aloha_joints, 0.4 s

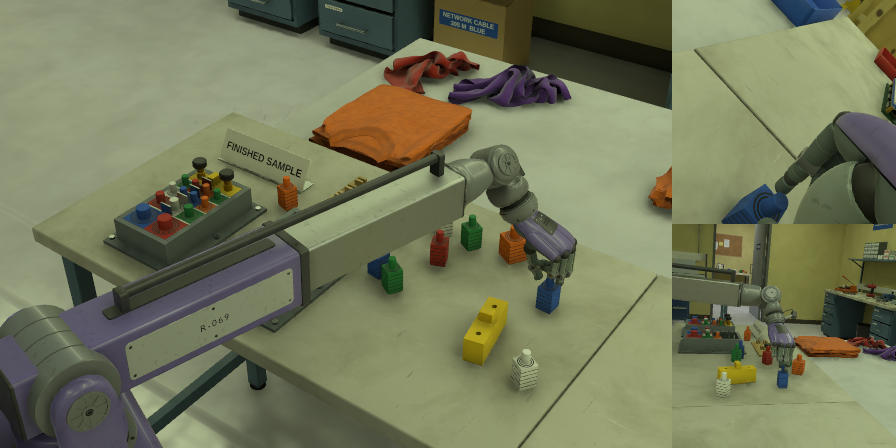R joints -8 89 291 -34 -74 71, 887 27 71, -1 0 -100, 54 -84 0, 7, tips 15 29 122, 15 66 123, 6 36 87, -9 32 78, -18 32 70. Torso joints 652. Base. Camera -58 -935 1115, 39 72 -58, 87 -50 -3
[-0.145, 1.547, 0.291, -0.601, -1.300, 1.231, 0.08, 0.015, 0.029, 0.122, 0.015, 0.066, 0.123, 0.006, 0.036, 0.087, -0.009, 0.032, 0.078, -0.018, 0.032, 0.070, 0.652, 0.000, 0.000, 0.000]

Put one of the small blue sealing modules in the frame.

[-0.144, 1.547, 0.291, -0.601, -1.300, 1.230, 0.00, 0.015, 0.035, 0.121, 0.016, 0.061, 0.122, 0.006, 0.036, 0.087, -0.009, 0.032, 0.078, -0.018, 0.033, 0.070, 0.652, 0.000, 0.000, 0.000]
